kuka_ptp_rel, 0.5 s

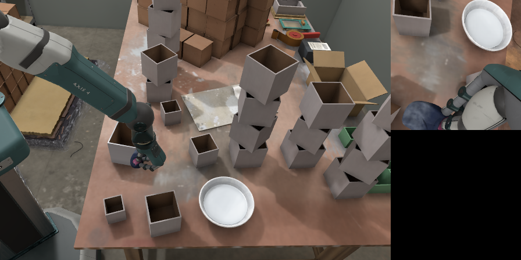R joints -60 42 97 35 33, 294 460 940, -50 -20 -84, 74 40 -54, 0, tips 12 33 125, 23 45 124, 3 49 126. Torso joints 711. Base. Camera 775 180 1709, -46 48 -74, 65 75 8

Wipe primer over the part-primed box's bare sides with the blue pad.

PTP_REL {A1 2.84, A2 7.56, A3 -15.18, A4 -4.99, A5 -32.16}
